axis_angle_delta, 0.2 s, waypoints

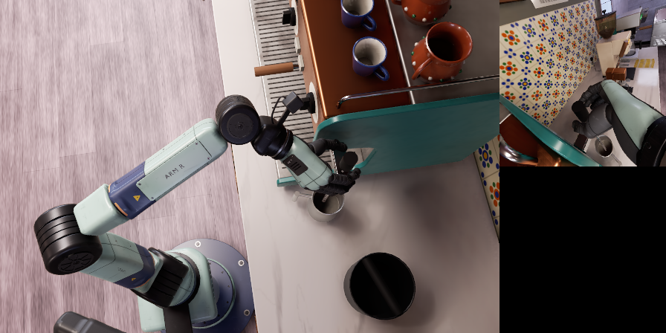R 134 -455 425, 13 -81 -57, -99 -16 0, 38, tips 15 20 124, 21 73 125, 4 73 125, -13 74 122, -28 76 110. Camera -90 -236 1296, 28 -4 -96, -19 -98 -2

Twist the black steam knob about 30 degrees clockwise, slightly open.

position: 0.5 3.3 0.0; rotation: -0.92 -0.03 -0.39 4.0; gripper: 3.8; thumb: 0.0 0.0 0.0; middle: 0.0 0.0 0.0; ring: 0.0 0.0 0.0; little: 0.0 0.0 0.0
